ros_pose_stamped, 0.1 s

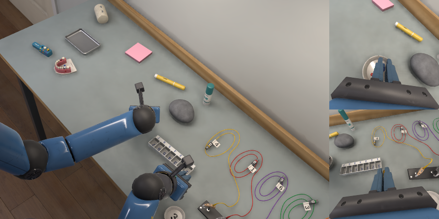R 542 -61 67, 70 6 -71, 9 -100 0, 7. L 638 218 23, 50 48 -72, 73 -69 5, 11. Camera 100 -351 1053, 45 41 -79, 74 -67 8
right_pose: {position: {x: 0.5422, y: -0.0609, z: 0.0667}, orientation: {x: -0.924, y: -0.042, z: -0.379, w: 0.016}}
right_gripper: {position: 0.0074}
left_pose: {position: {x: 0.6379, y: 0.2176, z: 0.0228}, orientation: {x: -0.848, y: -0.375, z: -0.352, w: 0.128}}
left_gripper: {position: 0.0115}

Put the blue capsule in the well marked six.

right_pose: {position: {x: 0.5422, y: -0.0609, z: 0.0668}, orientation: {x: -0.924, y: -0.042, z: -0.379, w: 0.016}}
right_gripper: {position: 0.0049}
left_pose: {position: {x: 0.6372, y: 0.2179, z: 0.0225}, orientation: {x: -0.818, y: -0.437, z: -0.342, w: 0.153}}
